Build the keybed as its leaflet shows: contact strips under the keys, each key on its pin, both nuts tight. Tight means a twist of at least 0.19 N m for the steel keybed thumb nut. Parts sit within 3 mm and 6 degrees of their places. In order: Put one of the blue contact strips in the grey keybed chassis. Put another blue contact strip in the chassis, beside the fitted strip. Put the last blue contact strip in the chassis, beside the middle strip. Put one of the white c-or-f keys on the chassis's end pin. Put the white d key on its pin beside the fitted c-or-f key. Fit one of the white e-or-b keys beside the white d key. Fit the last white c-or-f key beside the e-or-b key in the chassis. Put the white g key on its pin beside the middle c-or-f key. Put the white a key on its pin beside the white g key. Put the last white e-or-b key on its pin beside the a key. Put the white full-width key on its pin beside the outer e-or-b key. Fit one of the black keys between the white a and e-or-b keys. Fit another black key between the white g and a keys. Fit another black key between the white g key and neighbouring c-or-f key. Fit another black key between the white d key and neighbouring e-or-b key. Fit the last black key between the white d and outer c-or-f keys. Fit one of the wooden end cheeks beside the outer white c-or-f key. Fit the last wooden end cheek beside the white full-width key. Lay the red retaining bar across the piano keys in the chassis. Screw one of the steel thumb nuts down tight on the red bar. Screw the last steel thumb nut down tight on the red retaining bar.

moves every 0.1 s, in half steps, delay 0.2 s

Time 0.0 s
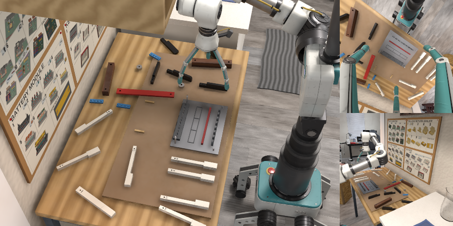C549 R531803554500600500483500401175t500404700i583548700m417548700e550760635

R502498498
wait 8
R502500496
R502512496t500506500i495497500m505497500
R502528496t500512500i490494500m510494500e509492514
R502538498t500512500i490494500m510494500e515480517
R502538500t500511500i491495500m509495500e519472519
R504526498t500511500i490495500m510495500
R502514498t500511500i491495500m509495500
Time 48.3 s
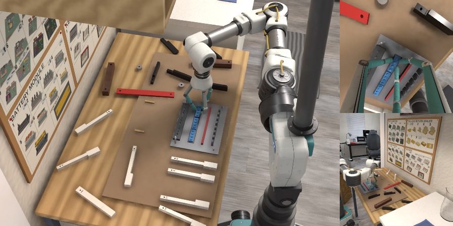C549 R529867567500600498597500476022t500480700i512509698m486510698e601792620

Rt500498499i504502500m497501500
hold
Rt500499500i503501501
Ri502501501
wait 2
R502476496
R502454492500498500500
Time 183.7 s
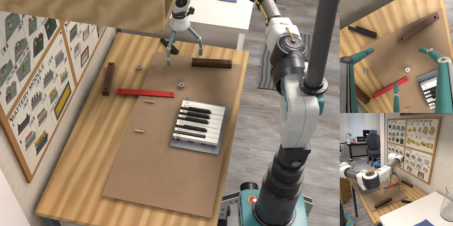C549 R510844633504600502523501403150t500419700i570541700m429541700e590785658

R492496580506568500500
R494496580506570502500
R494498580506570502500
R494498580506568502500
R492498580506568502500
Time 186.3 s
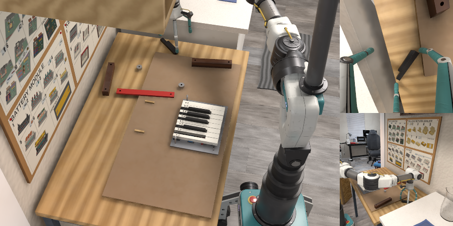C549 R505869677506600503417507445150t500419700i570541700m429541700e589788658

R502516496
hold
hold
R502500498
Rt500502500i499500500m502499500
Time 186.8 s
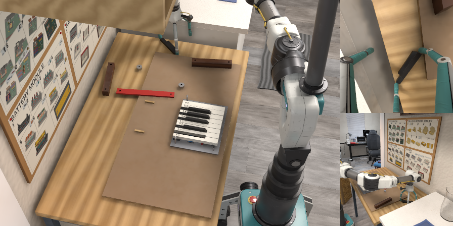C549 R505872677506600503417506445149t500419700i570540700m429541700e589788658

Rt500505500i496498500m504498500
hold
Rt500504500i497498500m504498500
Rt500504500i496498500m504498500
Rt500502501m504498501
Rt500506501i490495502m509495502
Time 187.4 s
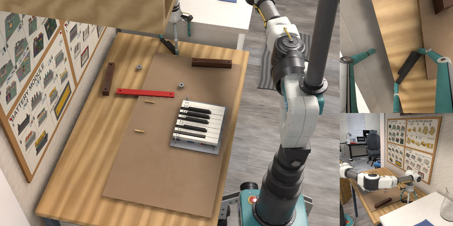C549 R505872677506600503417507445140t500425700i567538700m433539700e589788658

Rt500508501i487493502m513493502
Ri487494502m513493502
hold
Rt500501500
Rt500493499i498503499m504503499
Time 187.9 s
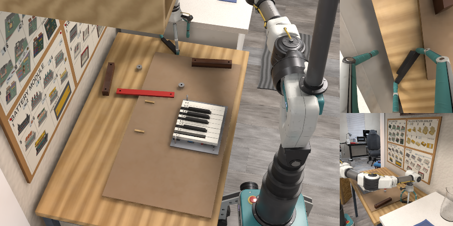C549 R505872677506600504417507445130t500434701i565533700m434534700e589788658

Ri497504499
Rt500495499i496504499m505503499
Rm506501500
Ri494500500m507500500
Ri493499501
Ri492498501m507499501
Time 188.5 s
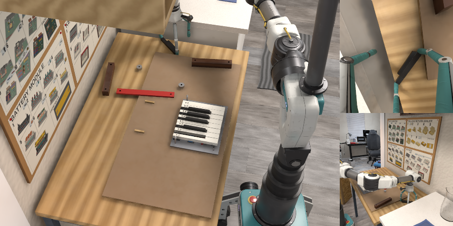C549 R505872677506600504417507445138t500428700i567538699m434538699e589788658

R502480498i491498501m508498501
R502460498i491498501
R502436496i490498501m509498502
R502422496i490497502m510497502
R502414496502498500500i489497502
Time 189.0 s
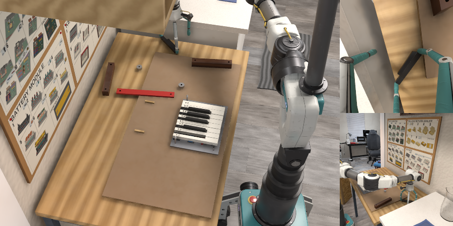C549 R505867677506600504417507445137t500428700i566538699m434538698e589788658

R500410494504496498500m511497502
R495420486512480495500i488497502
R489434473520460493500i488497501m512497501
R484454463529444489500i487497501m513497501e474484497
R484470459533436484500i487497501
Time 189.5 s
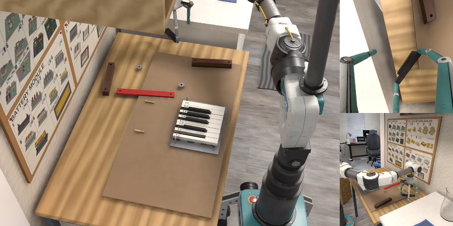C549 R504850675506599510423511437136t500428700i565537699m434537699e589785658

R482482457535434480500i486497501m514497501
R484488457533434478500m515497501
R484492455533436480500i485497501
R488494453533436484500m515497501
R492496450532436490500i484497501m516497501
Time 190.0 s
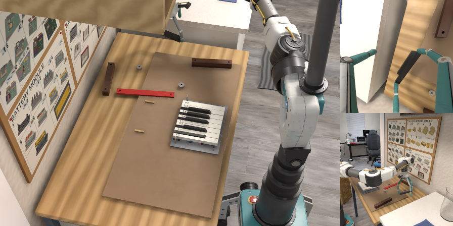C549 R500846669508592537463537415136t500428700i566536699m435536699e583783657

R494496450532436494500
R496498450532438500500i483497501m517497501
R498500452532440504500
R500502452532442506500i482497501m518497501
R502504452534442506500
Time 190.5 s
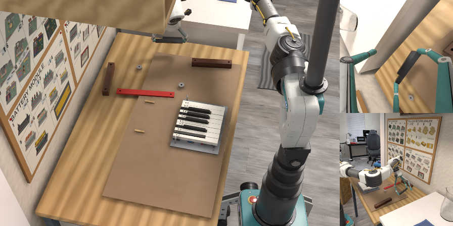C549 R497845660488580558505559420136t500428700i565536699m435536699e586784657

R502504452532444508500i481497501m519496501
R504506454530444509500
R506506456527446511500i480496502m520496502
R510508459525446513500e588520504
R512508461519446517500i479496502e608524501
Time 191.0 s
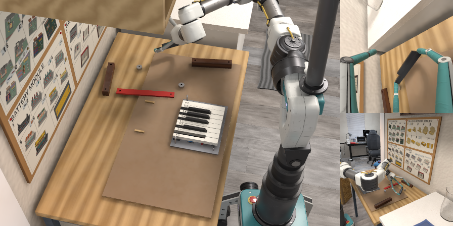C549 R495846651457564564530577444135t500428700i565537699m435536699e596787659

R512508463515446519500i478496501m521497501
R514508465515448521500
R514508467515450523500i477496501m522496501
R519504483515460519500
R520500499513476513500m523496501
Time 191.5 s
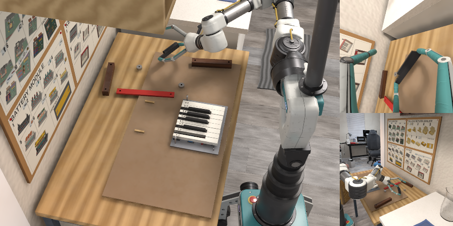C549 R495847643427548549536588468135t500428700i565536699m435537699e619790658

R514500499508486508500i476496501m524496501
R499504484502488506500
R493506476500488508500i475496501e581700438
R495504480502490508500m525496501e575694434
R497506482502490508500e569672435
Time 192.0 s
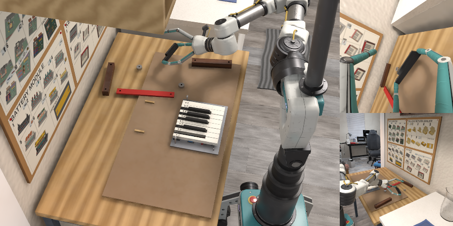C549 R496847641418540540533592478135t500428700i565536699m435537699e632797655

R493510474502486508500i474496501m526496501e549634442
R493508478502488508500e538582456
R499502488504490508500i473496501m527496501e534546466
R504502490504490508500e534544462
R505514486511482514500i472496501m528495501e558582425
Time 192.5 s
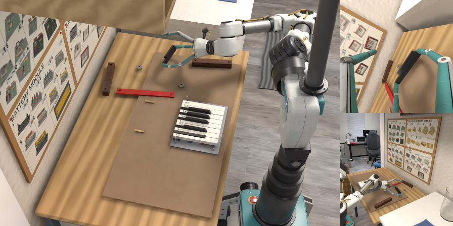C549 R496848638413535536530594482135t500428700i565536699m435537699e643823644

R507528480515476521500e573602396
R509544480515478523500e567600391
R507548484513484517500i471496501m529495501e544570416
R504538490506492510500e522538451
Rm530495501e511514479
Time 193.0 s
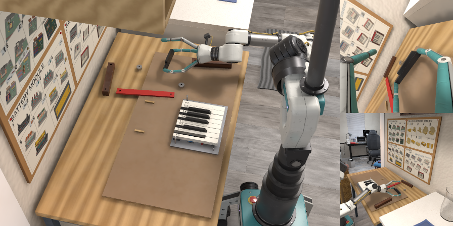C549 R496855634405520525520598495135t500428700i565537699m435537699e654841626

R502506498500498502500i470495501
Ri470495500m531495500
Ri469495500
Rm532495500
hold
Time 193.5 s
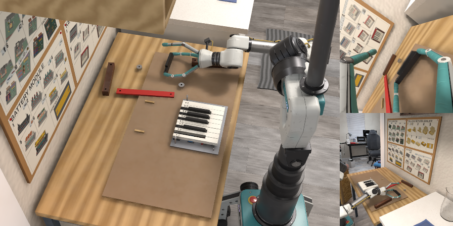C549 R496857634405519524518598495135t500428700i565537699m435536699e655843623

R500502498i468495500m532495500
R500508498m533495500
R500514498i467495500
R502514498
R502510498i466495500m534495500
R502506498
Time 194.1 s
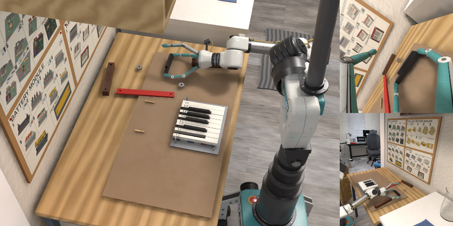C549 R496859634405519524518598495135t500428700i565537699m435536699e655844622

R504504498i465494500
Rt500495500i469497502m531497502
Rt500490500i474500503m525501503
Ri475501504m524501504
Ri476502503m523501503
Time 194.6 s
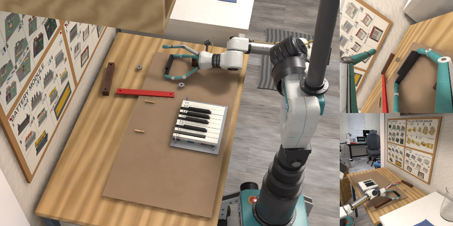C549 R497860634405520524519598496141t500420700i565538700m435538700e656844622

Ri477502503m522501503
Ri478502502m520501502
R500500498i479502502m519501502
R500498498i481503501m518502501
R500496498i482503501m516502501
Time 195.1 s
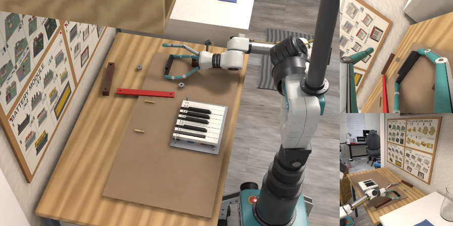C549 R497860634405519524519598496144t500418700i566539701m435539702e656844622

Ri483503501m515502501
Ri484502501m514501501
Ri485502501m513501501
Ri486502501m511501501
Ri488502501m510501500
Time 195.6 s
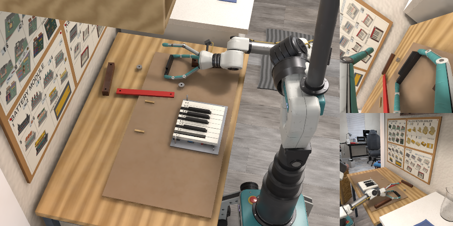C549 R497860634405519524519598495145t500418700i566541701m435541701e656844622

Ri489502500m509500500
Ri490502500m508500500
Ri491502500m507500500
Ri492502501m506500501
Ri493502501m505500501
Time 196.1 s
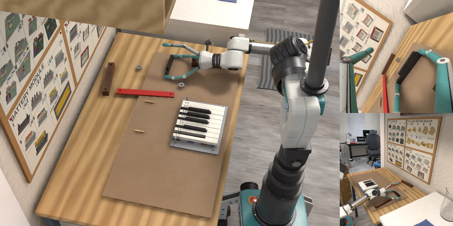C549 R497860634405519524519598495146t500418700i566541700m434542700e656844622

Ri493501501m504500501
Rt500495500i499504501m498503501
R500498498t500493500i503505501m494504501
R500496498i505505500m493504500
Ri507503499m493501499
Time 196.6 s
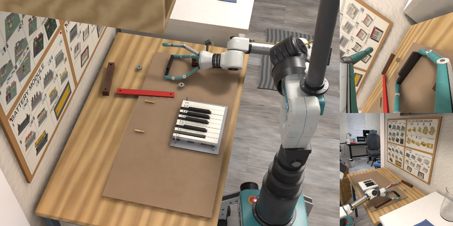C549 R497860634405519524519598495154t500413700i567545701m431544701e656844622

Ri507503499m494501499
Ri507502499m496500499
Ri507502499
Ri506501499m499499500
Ri505501498m500499500
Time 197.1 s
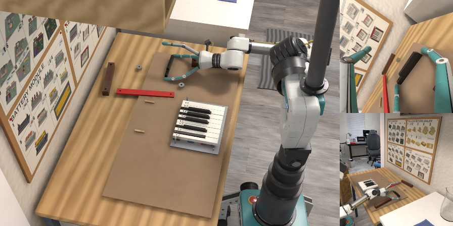C549 R497859634405519524519598495166t500411700i576546701m423545700e656844622

hold
hold
R500476498500500498500i501501499
R500456498500500494500
R492440500495500480500i498499500e471440573
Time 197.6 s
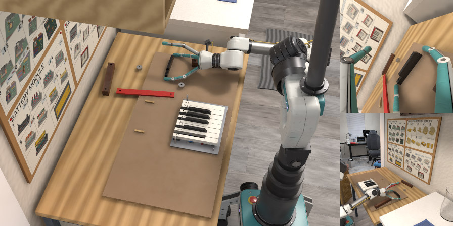C549 R497859634405519524519598495168t500411700i580546699m423545700e656844622

R486442503490500462500t500502500i496498501m502499500e441406609
R478448503486500449500t500508500i492495501m506496500e412382630
R476458501485500443500t500511500i489493501m510494500e392376623
R476466501485500441500t500511500i490494500m509495500
R476470501485500441500t500511500i490494500m509495500
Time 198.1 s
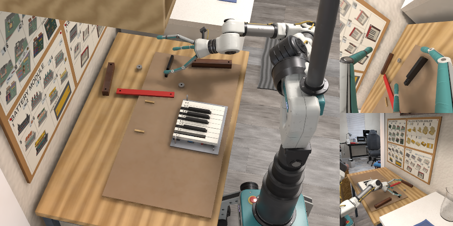C549 R494850635416549521547587487146t500421700i569540700m432539700e643825643

R476472501489496438500t500511500i490495500m509495500
R478476501493492438500t500511500i490494500m509495500
R478480501497486440500t500511500i490494500m509495500
R480484501499480442500t500511500i490494500m509494500
R482488503499476444500t500511500i490494500m510494500
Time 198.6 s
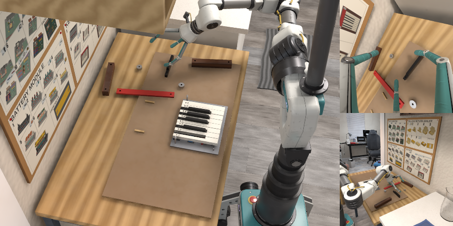C549 R491848635441580515578560486114t500438700i555532700m444532700e615799658

R484490503499472446500t500511500i490494500m510494500
R484492503500468448500t500512500i490494500m510495500
R486496501500466450500t500512500i490494500m510494500
R486496501498460456500t500512500i489494500m510494500
R490500500498456460500t500512500i489494500m511494500
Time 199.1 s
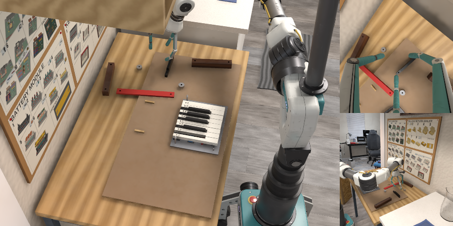C549 R489847636475597506597524505077t500457700i539522700m460523700e592781658

R494500500498450468500t500512500i489494500m511494500
R498502500499446474500t500513500i489494500m511494500
R502502498499442484500t500512500i489494500m511494500
R504502498500440490500t500506500i495497500m509494500
R508502498500440496500t500503500i495497500m505497500
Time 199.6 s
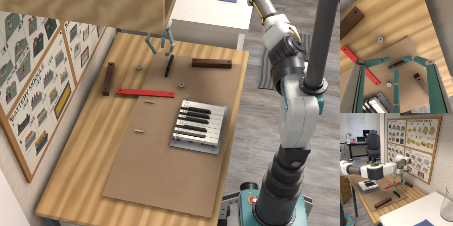C549 R489848636498600500592502540036t500478700i521512700m477513700e578775654

R508504498500440498500t500504499i496497499m504498499
R508504498500440500500t500501500i498499500m501500500
R508504496500438500500e508500502
R510504496500438500500
R510502496500438500500
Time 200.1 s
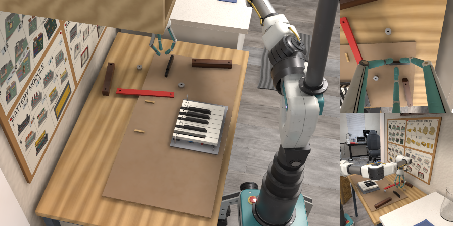C549 R490850636500600500565500576026t500481700i516509700m483510700e577775655

R510502498500440500500
R508504498500440500500
R508504498500440500500
R508504496500438500500
R508504496500438500500
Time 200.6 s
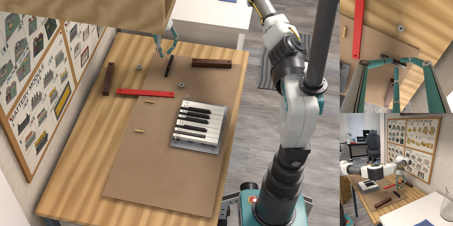C549 R492851635500600500524500597026t500481700i517510700m483510700e579776655

R508504496500438500500
R508504498500440500500
R510504498500440500500e510502502
R510504498500440500500e506500502
R510502496500438500500
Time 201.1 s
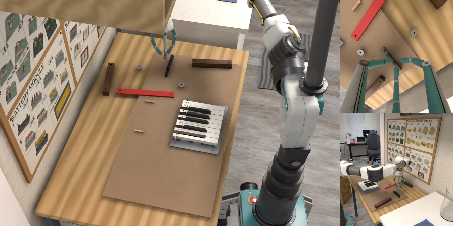C549 R493853635500600500479500598026t500481700i517510700m483510700e580777655

R508502496500438500500
R508504496500438500500
R510504498500440500500
R510504496500440500500
R510504496500440500500
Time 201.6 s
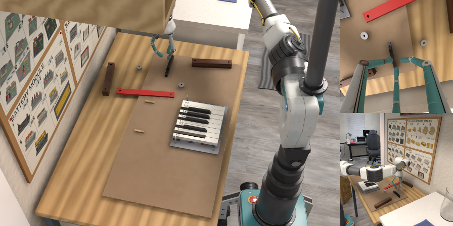C549 R494854635500600500438500578026t500481700i517510700m483510700e581778656

R508504496500438500500
R508504498500438500500
R508504498500440500500
R508502498500448500500
R506500498500458500500e504498500
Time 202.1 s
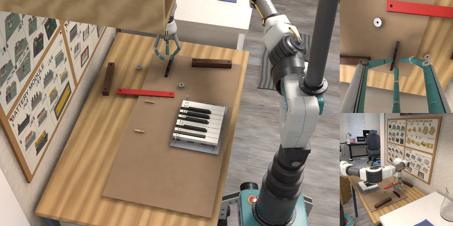C549 R496855635500600500409500543026t500481700i517510700m483510700e582779656

R504500498500474500500
R504498498
hold
hold
R502512498e500520502
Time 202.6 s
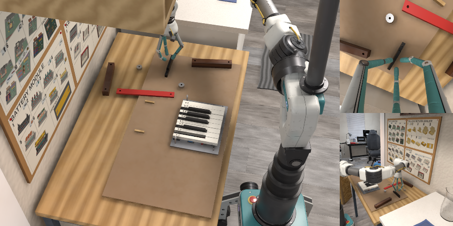C549 R496856635500600500403500524026t500481700i517510700m483510700e583779656

R502526496
R502540498
R502540498
R506536498
R504530496500498500500
R502518496
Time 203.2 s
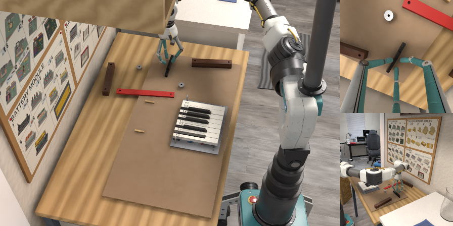C549 R497863635500600500403500524026t500481700i517510700m483510700e583782657

hold
hold
Rt500504500i497498500m503498500
Rt500506500i495497500m505497500
Rt500506500m505497500
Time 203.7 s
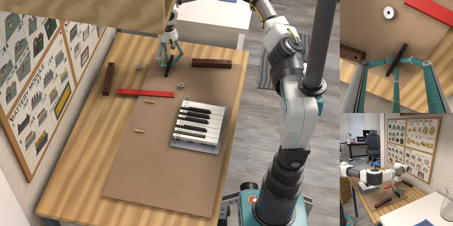C549 R497866634500600500403500524026t500481700i516510700m483510700e582783657

Rt500506500i495497500m505497500
Rt500502499i499499499m501499499
Rt500506497i494496497m506496497
Rt500510496i490493495m511493495
Rt500512496i486491495m514491495
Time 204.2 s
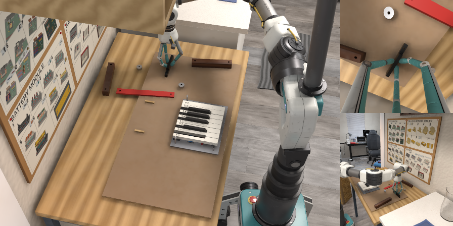C549 R497866634500600500403500524016t500486700i512508700m488508700e583783657

hold
Rt500512496i494492497m506492497
R502492498
R502474498
R502450496500502500500
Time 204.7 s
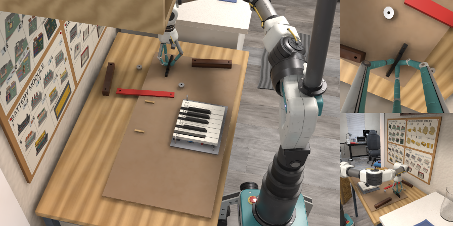C549 R497866634500600500403500524007t500487699i505506698m495506698e583783657

R505426484500508500500
R508414466500514500500
R515428437500526500500i495491497m505491497
R520450413502538500500
R523474395502546500500e484484493
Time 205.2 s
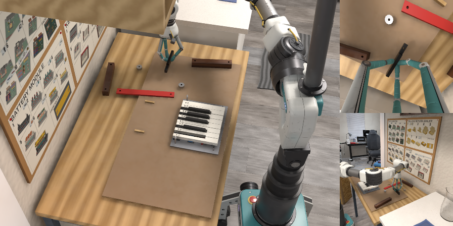C549 R497854631500600500404500529007t500487699i505506698m495506698e583781657

R525488389500548500500e478478491
R525494389500548500500e474480491
R527496389498548500500
R525498389498550500500
R525498387498550500500i496490497m504490497
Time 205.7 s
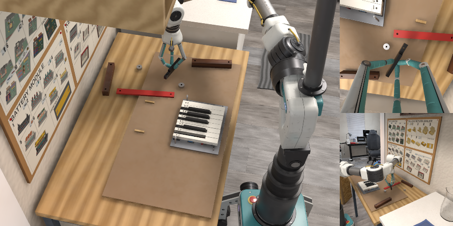C549 R502850609500600501419499558007t500487699i505506698m495506698e577776655

R525498387498550498500
R527498387500548498500e447472477
R527498389500548500500
R527496389500550500500
R525496389498550500500
